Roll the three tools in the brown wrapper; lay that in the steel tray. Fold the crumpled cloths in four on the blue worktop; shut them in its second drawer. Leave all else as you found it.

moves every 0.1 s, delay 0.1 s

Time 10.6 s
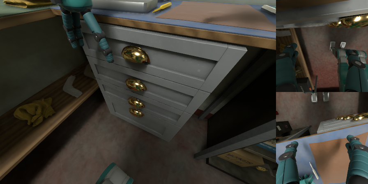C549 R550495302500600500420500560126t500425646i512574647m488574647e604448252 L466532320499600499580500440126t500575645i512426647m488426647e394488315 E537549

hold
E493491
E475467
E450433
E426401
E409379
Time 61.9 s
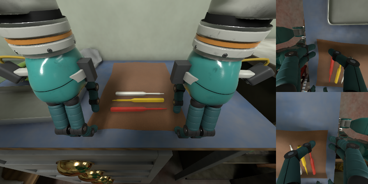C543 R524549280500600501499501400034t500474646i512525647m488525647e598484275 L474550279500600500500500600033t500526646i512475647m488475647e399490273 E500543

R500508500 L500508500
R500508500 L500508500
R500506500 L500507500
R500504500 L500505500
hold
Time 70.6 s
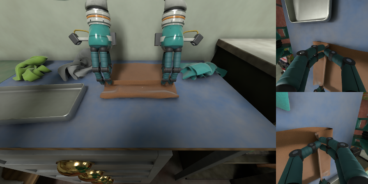C543 R524548314500591460500460409000t500488643i512500644m488499645e575484284 L475549313500591459500541591000t500514644i512499646m488501646e423487283 E500543

R501506506497500499500 L499506506497500500500
R500507504497500500500 L499507505497500500500
R501508503497500500500 L499508503
R501507502 L499507502498500501500
R501505501499500500500 L499505501
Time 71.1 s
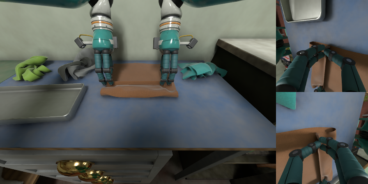C543 R524551316500589454500454411000t500488643i512500644m488499645e568486285 L475552315500589454501546589000t500514644i512500646m488501646e429488284 E500543

L500503501
R501502500
hold
hold
hold
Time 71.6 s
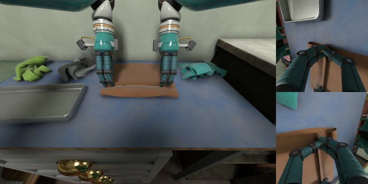C543 R524553317499589453500453411000t500488643i512500644m488499645e566486285 L475553316500588453500547588000t500514644i512500645m488501646e431489284 E500543

hold
hold
Rt500515493
hold
hold
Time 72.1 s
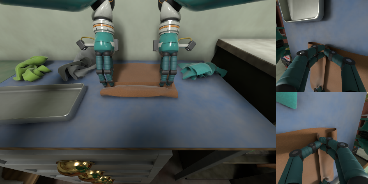C543 R524553317499589453500453411000t500488643i512500644m488499645e566486285 L475553316500588453500547588000t500514644i512500645m488501646e431488284 E500543

Ri500490495
hold
hold
hold
hold
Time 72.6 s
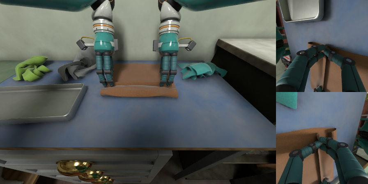C543 R524553317499589453500453411000t500488643i512500644m488499645e567486285 L475553316500588453500547588000t500514644i512500645m488501646e431488284 E500543

hold
hold
hold
hold
hold
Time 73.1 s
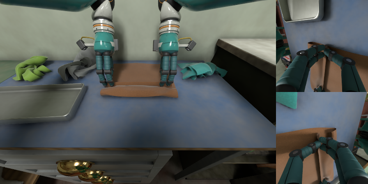C543 R524553317499589453500453411000t500488643i512500644m488499645e567486285 L475553316500588453500547588000t500514644i512500645m488501646e431488284 E500543

hold
hold
hold
hold
hold
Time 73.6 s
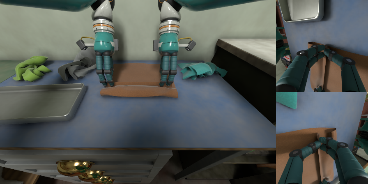C543 R524553317499589453500453411000t500488643i512500644m488499645e567486285 L475553316500588453500547588000t500514644i512500645m488501646e431488284 E500543

hold
hold
L499501500
hold
hold
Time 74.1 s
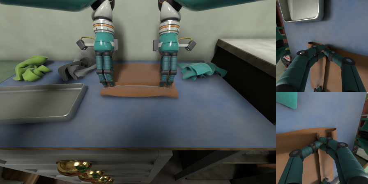C543 R524553317499589453500453411000t500488643i512500644m488499645e567486285 L475553316500588453500547588000t500514644i512500645m488501646e431488284 E500543

Rt500510496i500496498m500493496 Lt500487494i500507495m500508495
Rt500501500i500508501m500507500 Lt500497498i500494499m500493499
Rt500493502i500517502m500518501 Lt500505501i500483501m500482501
Rt500491503i500518503m500519502 Lt500507502i500482502m500481501
Rt500490502i500513502 Li500486502m500485501
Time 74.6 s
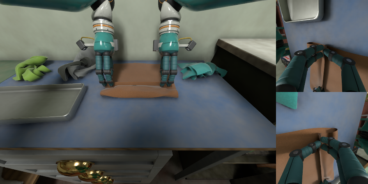C543 R524553317500589453500453411001t500488643i512507645m488506645e567486285 L474554316500588453500547588002t500513643i512494645m488494645e431489284 E500543

Rt500490503i500506501m500506501 Lt500507502m500493500
Rt500490503m500502500 Lt500507502i500498500m500498500
Rt500490503 Lt500508502
Rt500489503
Rt500488503 Lt500509502
Rt500487504 Lt500509503
Rt500487504 Lt500509503
Rt500486504 Lt500509503
Rt500485504 Lt500510503
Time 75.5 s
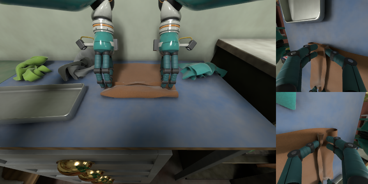C543 R524552317500588453500453412019t500483644i512519647m488519647e567486285 L474553316499588453500547588020t500518645i512481647m488481646e431488284 E500543

Rt500485504
Rt500484504 Lt500511503
Rt500483504
Lt500511503
Rt500482504
Rt500482504 Lt500511503
Rt500481504 Lt500512503
R500501504501500500500t500481504 L500499502501500499500
R500497505503500500500t500480504 L499495503503500499500
R499492505505500500500 L498490504506500500500
R498488503507500500500 L497485503508500500500
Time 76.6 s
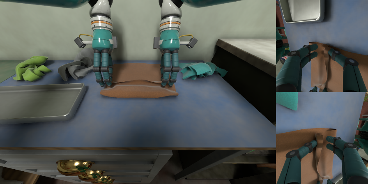C543 R524550318500590457500457410031t500471647i512519647m488519647e569485285 L474551317500591457500543591031t500528648i512481647m488481646e427487284 E500543

R497487500509500500500t500493501e517487500 L495483500508500500500t500497499
R495487496510500500500t500508499 L492484495508500500500t500492498
R493488492511500500500t500514498 L489487491509500500500t500491498e469490493
R491490489512500500500t500514497 L486490489509500500500
R490491488512500500500 L485491487509500500500
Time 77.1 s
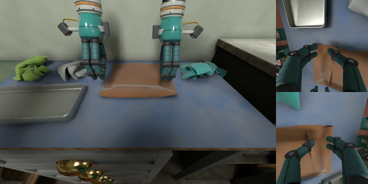C543 R521544316501596473500473404028t500474647i512519647m488519647e577480285 L470543314499596472500528596024t500522646i512481647m488481646e416483282 E500543

R490492487512500501500 L486490487508500499500
R491492485512500501500 L486490487508500499500
R491493485512500501500 L486491487508500500500
R492494489509500500500 L488493490507500500500
R495496493506500500500 L492495493505500500500
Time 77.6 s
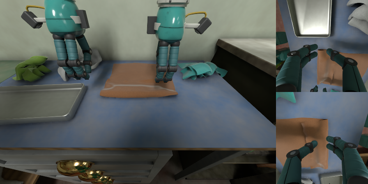C543 R516539309500600496500496400023t500479645i512519647m488519647e585476283 L462538308500599488501512599023t500521646i512481647m488481646e400479276 E500543

R497498497503500500500 L496498497
L499500499
hold
hold
R497501500t500493500i500508500m500508500
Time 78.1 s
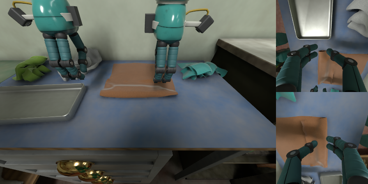C543 R515538308500600500500500400023t500479645i512519647m488519647e585475283 L460537307500600491500509600023t500521646i512481647m488481646e396478274 E500543

R494503500t500484500i500516500m500516500
R490504500t500484500i500516500m500516500
R488505501
R486506501
R486506501
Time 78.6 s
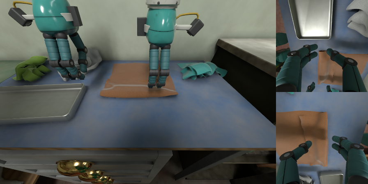C543 R511540308500600500500500400056t500463645i512535647m488535647e582477284 L460537307500600491501509600023t500521646i512481647m488481646e396478274 E500543

R486505501
R486505501
R486506500
R486506500
R488507501
